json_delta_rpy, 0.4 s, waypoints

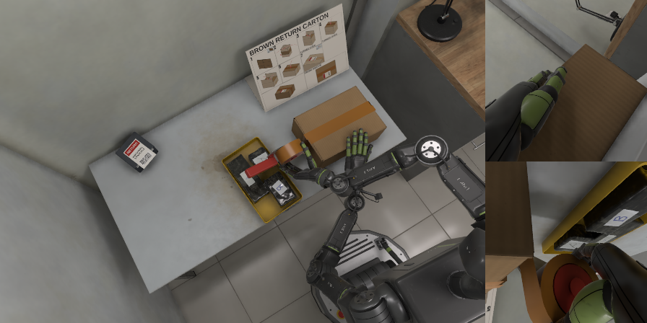R 593 139 157, 99 9 7, 1 59 -81, 96, tips 16 -4 125, 20 111 120, 3 112 122, -14 109 121, -28 107 101. L 526 -89 56, 79 -25 -55, -41 45 -79, 29, tips 55 -104 74, 27 -142 98, 5 -154 102, -18 -145 98, -40 -124 85. Base. Camera 259 424 1482, 28 -7 -96, -44 -90 -6

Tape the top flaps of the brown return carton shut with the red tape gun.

{"right": {"position": {"x": 1.3, "y": 9.8, "z": 2.6}, "rotation": {"roll": -0.7, "pitch": -0.1, "yaw": -0.4}, "grip": 0.90, "thumb": {"thumb_x": -5.0, "thumb_y": 27.0, "thumb_z": 2.0}, "index": {"index_x": -0.2, "index_y": -14.5, "index_z": 4.2}, "middle": {"middle_x": 3.0, "middle_y": -14.0, "middle_z": 2.0}, "ring": {"ring_x": 2.4, "ring_y": -10.8, "ring_z": 3.0}, "little": {"little_x": 0.0, "little_y": 0.1, "little_z": 0.0}}, "left": {"position": {"x": 1.2, "y": 1.9, "z": -11.3}, "rotation": {"roll": 1.1, "pitch": 1.0, "yaw": 0.3}, "grip": 0.15, "thumb": {"thumb_x": 0.8, "thumb_y": 0.0, "thumb_z": 0.2}, "index": {"index_x": 1.3, "index_y": 11.6, "index_z": 11.4}, "ring": {"ring_x": -0.1, "ring_y": -0.1, "ring_z": -0.1}, "little": {"little_x": 0.0, "little_y": 1.0, "little_z": -0.1}}, "base": {"forward": 0.2, "left": 0.2, "turn_left": 0.0}}
